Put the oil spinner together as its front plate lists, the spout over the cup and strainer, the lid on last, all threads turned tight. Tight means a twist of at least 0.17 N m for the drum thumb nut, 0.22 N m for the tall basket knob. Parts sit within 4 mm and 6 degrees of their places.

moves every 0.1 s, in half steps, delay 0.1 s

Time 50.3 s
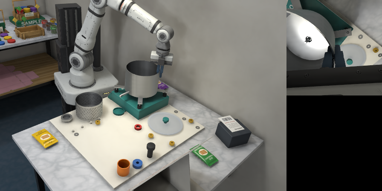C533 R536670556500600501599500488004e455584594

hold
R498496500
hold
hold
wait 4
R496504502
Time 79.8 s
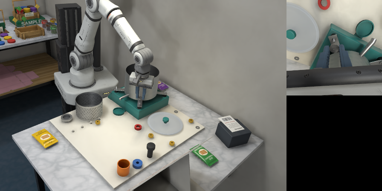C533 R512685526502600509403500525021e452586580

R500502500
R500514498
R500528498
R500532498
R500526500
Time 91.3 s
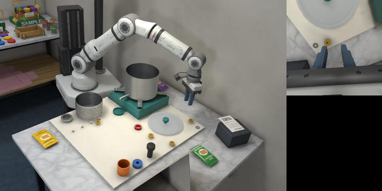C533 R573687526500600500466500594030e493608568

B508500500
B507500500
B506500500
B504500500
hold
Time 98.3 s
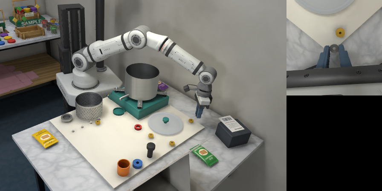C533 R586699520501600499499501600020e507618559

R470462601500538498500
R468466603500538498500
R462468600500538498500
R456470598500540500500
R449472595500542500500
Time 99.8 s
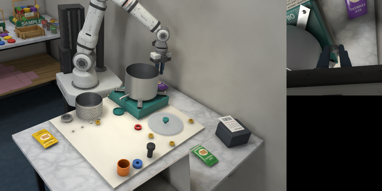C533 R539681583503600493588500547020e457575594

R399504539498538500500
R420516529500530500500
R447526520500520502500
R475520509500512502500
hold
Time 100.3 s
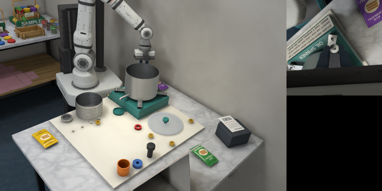C533 R515684592501600491598500518020e439572597

hold
hold
R502516500
R500530500
R502532500
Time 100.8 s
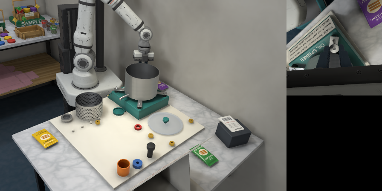C533 R515687592501600491598500517020e440572597

R500524500
R498518500
R500512500
hold
hold
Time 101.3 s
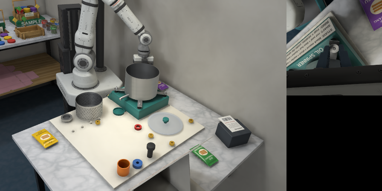C533 R515692592501600491598500517020e444573597

hold
R500512500
R500522500
R500518500
hold
hold
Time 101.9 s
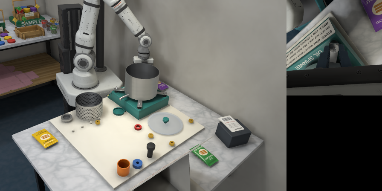C533 R515695592501600491598501517020e447573597

hold
R500500500500500500520
hold
hold
hold
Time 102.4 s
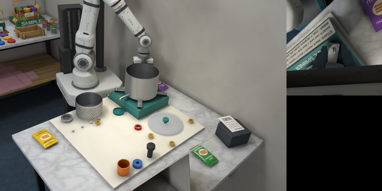C533 R515695592501600491598500517036e447573597

R500496500
R500478500
R502454500
R504426498500498500500
R515408496500496500500
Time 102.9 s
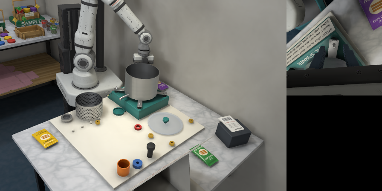C533 R515691592501600491598500518040e443572597

R540410486504490500500
R569426478506482501500
R594454471508476503500
R605478466508474503500
R610494458508472503500
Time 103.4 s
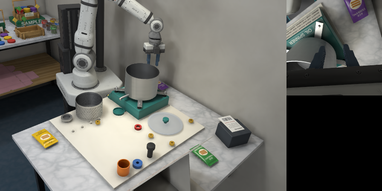C533 R531670588501600496595500532040e443572596

R606500452508472503500
R601506443507470505500
R594514436507470505500
R587524429508470503500
R579530423508470503500
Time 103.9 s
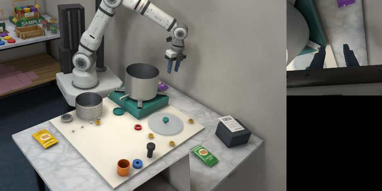C533 R558671573497600503583501556040e471580589

R568536417507470505500
R558544412507470505500
R547550409506472505500
R539552406504474504500
R531556407503476506500
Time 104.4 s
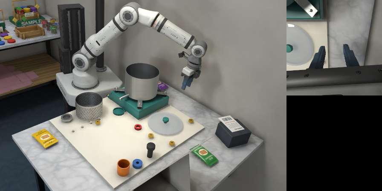C533 R574682550490599508565500576040e494596576

R525560406503476506500
R523564408504476504500
R520564412504478504500
R516562431502484504500
R509554455500490502500
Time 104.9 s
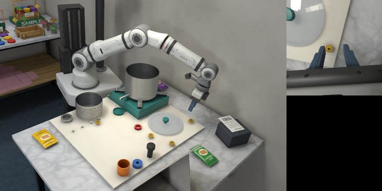C533 R580699526483598509548500588040e507618561

R504530480500494500500
hold
R500500502
hold
R500500500
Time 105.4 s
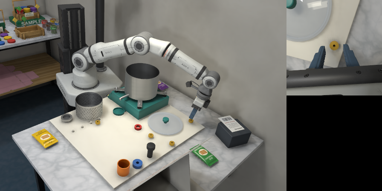C533 R581704522482598509544500590040e511625557

hold
R500508500
R498522500
R498536500
R500542500
R500538500
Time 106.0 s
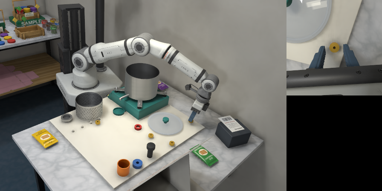C533 R581710522482598509544500590040e511627557

R500526500
R500514500
R500504500
hold
hold
R500500500500500500478
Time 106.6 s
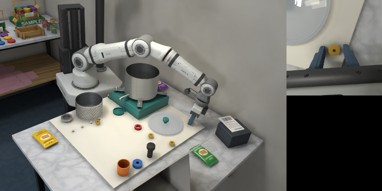C533 R581714522482598509544500590040e512629556

R500498500
hold
hold
hold
R493476509500494500500
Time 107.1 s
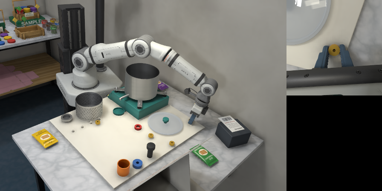C533 R581714522482598509544500590024e512629556

R484454520500486500500
R465440542500468500500
R451444561500452500500
R441448572500444500500
R437450575500444502500
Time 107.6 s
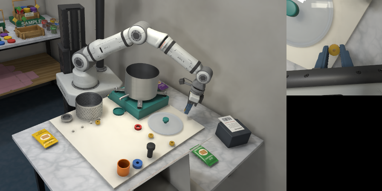C533 R573703532481598503519500598024e506614563

R437452573500444502500
R439452573502442502500
R439454573502442500500
R439456572500444500500
R449462561500452500500
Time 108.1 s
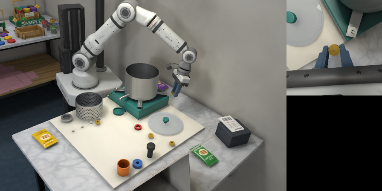C533 R557691551482598493467500594024e490593578

R462470546500464502500
R481484524502482502500
hold
R500500500
R500500500500500500500
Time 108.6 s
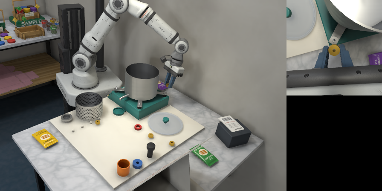C533 R550685559483598489447500585024e480585585

R498502500
R491510493
R483522488
R485524490
R493522495
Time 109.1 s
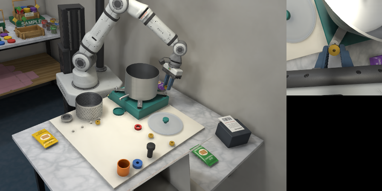C533 R548688558483598490447500585024e480585584

R498518500
R500512500
hold
R500502500
R500500500
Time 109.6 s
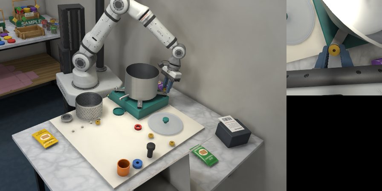C533 R547692558483598489447500585024e481586584

hold
hold
R500502500
R500506500
R500508500500504500500
R500506500500508500500
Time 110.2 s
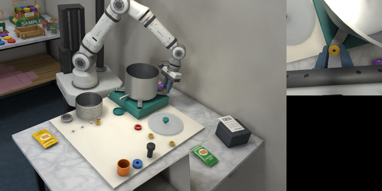C533 R547693558483598490447500585024e481586584

R500504500500518500500
R500500500500528500500
R500500500500534500500
R500500500500532500500
R500500500500520500500
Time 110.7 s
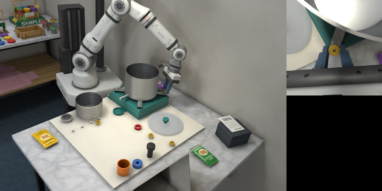C533 R547693558481598493467500594024e482587583

hold
hold
R486500496500500500510
R477498493
R481498492
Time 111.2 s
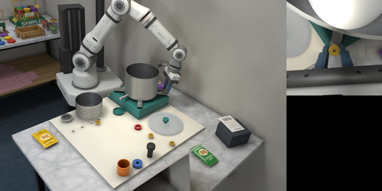C533 R547693558481598495472500596025e482587582

R499500494
R532502504
R543502511500500500491
R529498513
R507498511
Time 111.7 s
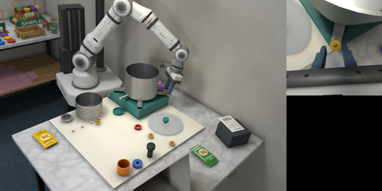C533 R551693558481598495473500596034e484588582

R481500504
R460500497
R453500492
R461498491500500502500
R487498494
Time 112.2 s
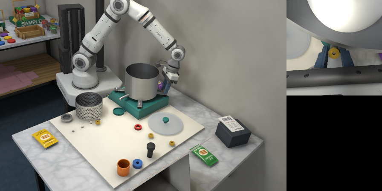C533 R545693557482598494472501596026e481586583

R512500497
R536502502
R545502507
R537500510
R519500508
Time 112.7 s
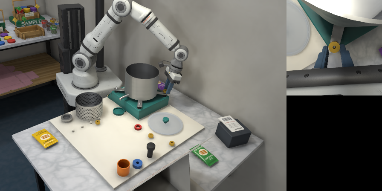C533 R550693558480598494472500596026e484588582

R487498505
R464498500
R455500493
R457500491
R481500494
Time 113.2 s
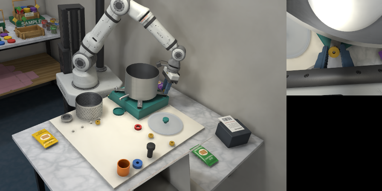C533 R545693557481598494472501596026e481586583

R504500496
R532500500
R545500507
R541500511
R523500509
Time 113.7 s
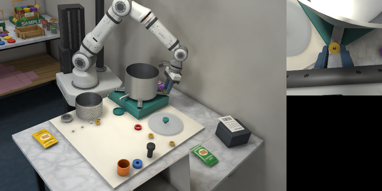C533 R550693558480598494472500596026e484588582

R493500505
R470500503
R457498493
R453498491
R473498493
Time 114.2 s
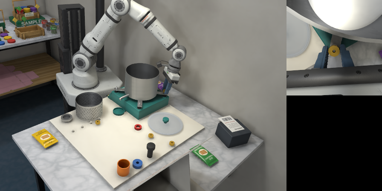C533 R545694557481598494472501596025e482587583

R501500494
R528500499
R543500507
R543500511
R529502509
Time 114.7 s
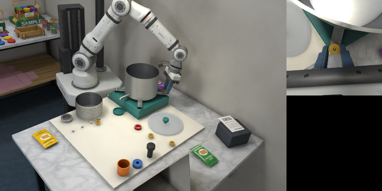C533 R549693558480598494472500596026e483588582

R499502506
R473500503
R458498495
R453498492
R469498492
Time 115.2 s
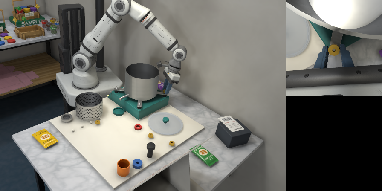C533 R546694558481598494472501596026e482587583

R493498495
R522498501
R540500505
R537502508
R525500509
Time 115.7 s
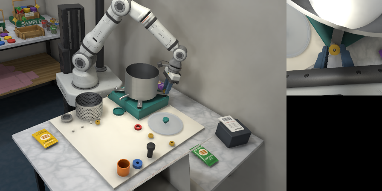C533 R548693558481598494472500596025e483587582

R511500507
hold
hold
hold
R492500499
R482502498
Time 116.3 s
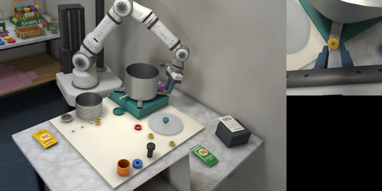C533 R551694559481598494472500596025e485588583

R466500494
R455500493
R467500490
R487500492
R519500496
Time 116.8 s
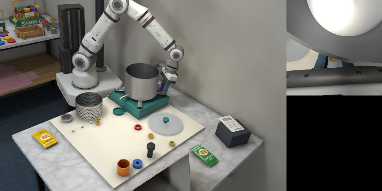C533 R543694557481598494472501596025e480586582

R538500502
R547500508
R541500509
R515500506
R485500504
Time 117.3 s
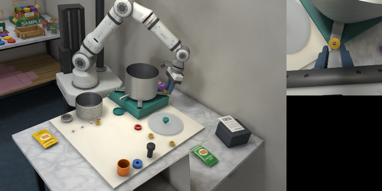C533 R552694558480598494472500596025e485589582

R462498498
R455498491
R463498490
R483498492
R513500495
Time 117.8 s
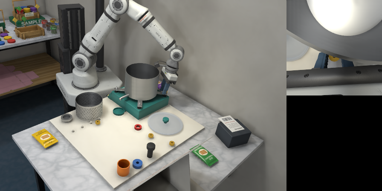C533 R543694557481598494472500596025e480586582

R536500500
R545500507
R543500509
R519500506
R493500505
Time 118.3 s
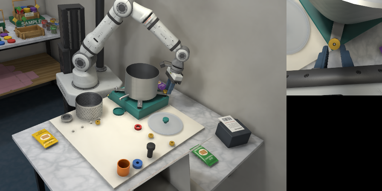C533 R551694558480598494472500596025e485589582

R466500500
R455500493
R459500489
R477498491
R507500495
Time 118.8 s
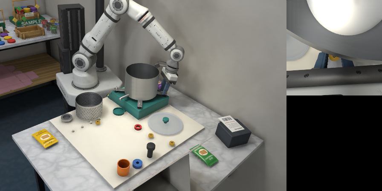C533 R543694557481598494472501596025e480586582

R530500499
R545500507
R545500507
R525500507
R499500506
